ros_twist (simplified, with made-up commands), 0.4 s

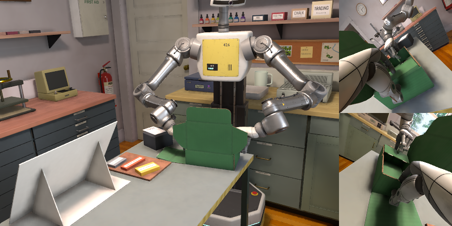R 586 -16 29, -4 29 -96, 27 92 27, 0, tips 19 45 122, 19 61 124, 7 49 68, -11 46 59. L 592 193 71, 2 -39 -92, -5 92 -39, 20, tips 15 -24 121, 18 -74 122, 7 -47 77, -11 -43 68. Base. Camera 1818 476 637, -86 -42 -30, -42 91 -5

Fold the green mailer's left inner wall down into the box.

right_twist: {linear: {x: 0.000, y: 0.000, z: 0.000}, angular: {x: 0.00, y: 0.00, z: 0.00}}
right_gripper: {position: 0.000}
right_thumb: {thumb_x: 0.000, thumb_y: 0.000, thumb_z: 0.000}
right_index: {index_x: 0.000, index_y: 0.000, index_z: 0.000}
right_middle: {middle_x: 0.000, middle_y: 0.000, middle_z: 0.000}
right_ring: {ring_x: 0.000, ring_y: 0.000, ring_z: 0.000}
left_twist: {linear: {x: 0.002, y: 0.004, z: -0.020}, angular: {x: 0.50, y: 0.04, z: 0.01}}
left_gripper: {position: 0.015}
left_thumb: {thumb_x: 0.000, thumb_y: 0.000, thumb_z: 0.000}
left_index: {index_x: 0.000, index_y: 0.000, index_z: 0.000}
left_middle: {middle_x: 0.000, middle_y: 0.000, middle_z: -0.006}
left_ring: {ring_x: 0.000, ring_y: -0.003, ring_z: -0.004}
cmd_vel: {linear: {x: 0.000, y: 0.000}, angular: {z: 0.000}}
